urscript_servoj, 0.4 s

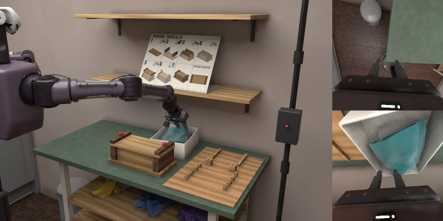R joints 91 51 -111 58 -35 3 102, 727 -452 997, 61 -2 -79, -1 100 -3, 33. L joints 121 66 -120 110 -79 17 -47, 445 300 1069, 1 -14 -99, 0 -99 14, 39. Torso joints 807. Base. Camera -702 -1145 1588, 84 46 -30, 48 -88 0
servoj([1.5802, 0.8929, -1.9355, 1.0058, -0.6124, 0.0509, 1.7758]) # right
rq_move(179) # right
servoj([2.1188, 1.1514, -2.0906, 1.9181, -1.3834, 0.2932, -0.8238]) # left
rq_move(164) # left
set_torso([0.807])
set_base([0.000, 0.000, 0.0000])

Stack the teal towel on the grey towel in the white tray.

servoj([1.5551, 0.9025, -1.9171, 1.0111, -0.5392, 0.0567, 1.7594]) # right
rq_move(195) # right
set_base([0.000, 0.000, 0.0001])
